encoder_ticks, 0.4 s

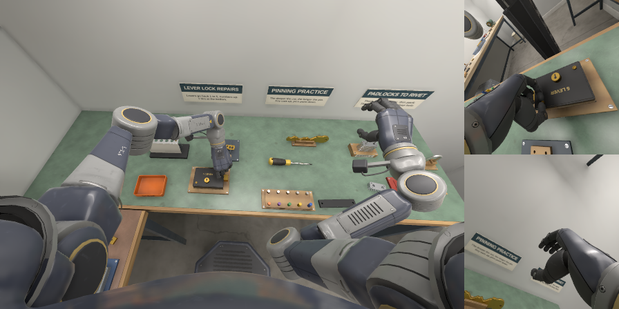R joints -38 17 89 123 50 -66 -53, 479 -359 354, 77 -4 -64, 64 -3 77, 50, tips 15 14 124, 21 79 126, 4 79 125, -12 80 122, -28 82 109. L joints 5 68 -117 35 -54 83 41, 449 79 33, 1 0 -100, 95 31 1, 0, tips 17 -37 106, 21 -55 108, 6 -45 64, -11 -42 57, -22 -41 52. Torso joints 773. Base. Head 3 58. Camera 102 2 739, 53 3 -85, 5 -100 0
1621,2242,3060,3452,2614,1297,1445,50,15,14,124,21,79,126,4,79,125,-12,80,122,-28,82,109,2104,2822,720,2446,1438,2990,2511,0,17,-37,106,21,-55,108,6,-45,64,-11,-42,57,-22,-41,52,773,0,0,2048,2084,2708

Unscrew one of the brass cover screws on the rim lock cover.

1623,2242,3056,3454,2612,1296,1448,50,15,14,124,21,80,126,4,79,125,-12,80,122,-27,82,109,2363,2833,687,2733,1488,2619,2967,0,18,-44,102,21,-45,102,6,-45,62,-10,-43,56,-22,-41,51,771,0,0,2048,2084,2708
